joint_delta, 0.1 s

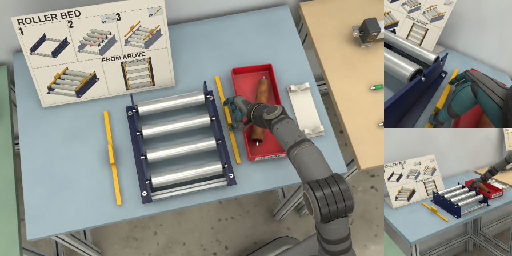R joints 3 31 -11 101 74 22 -49, 597 -27 28, 13 41 -90, 96 -29 0, 49, tips 13 -3 104, 13 81 105, 5 37 62. Torso joints 501. Camera 167 343 1284, 33 -19 -93, -48 -88 1

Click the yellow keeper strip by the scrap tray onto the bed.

R501501502500503498497499t500502500i500499500m500500500
